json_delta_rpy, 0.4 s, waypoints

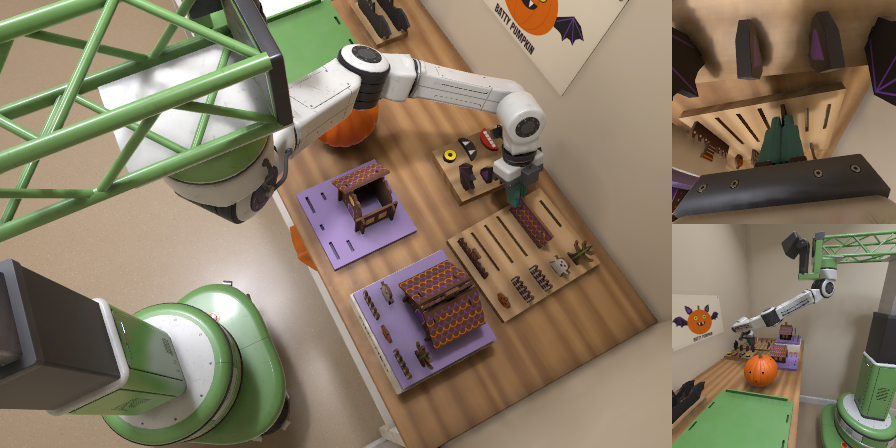R 897 -93 67, 3 -42 -91, 100 7 0, 5. Base. Camera 331 -334 1076, 16 33 -93, 90 -43 0

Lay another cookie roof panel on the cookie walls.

{"arm": {"position": {"x": -5.8, "y": 1.5, "z": 27.8}, "rotation": {"roll": 0.1, "pitch": 0.0, "yaw": 0.0}, "grip": 0.00}}
